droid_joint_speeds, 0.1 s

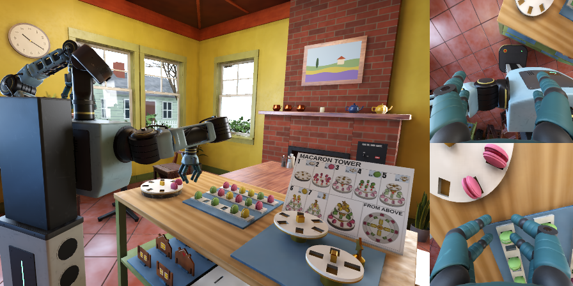R joints 104 41 -111 95 -79 77 -93, 498 -177 97, -1 2 -100, 81 -58 -2, 31, tips 19 -24 131, 19 24 131, -19 23 131, -19 -23 131. L joints 170 52 -98 115 -18 115 -13, 179 181 453, 0 0 -100, 0 -100 0, 112, tips 19 66 131, 19 -66 131, -19 -66 131, -19 66 131. Torso joints 625. Base. Camera -514 -678 451, 93 34 -14, 35 -94 3

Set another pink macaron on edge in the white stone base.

[0.02, 0.26, -0.09, -0.08, -0.03, -0.04, 1.00, 0.72, 0.000, 0.000, 0.000, 0.000, 0.000, 0.000, 0.000, 0.000, 0.000, 0.000, 0.000, 0.000, 0.00, -0.01, 0.00, 0.00, 0.00, 0.00, 0.00, 0.00, 0.000, 0.000, 0.000, 0.000, 0.000, 0.000, 0.000, 0.000, 0.000, 0.000, 0.000, 0.000, 0.001, 0.000, 0.000, 0.00]
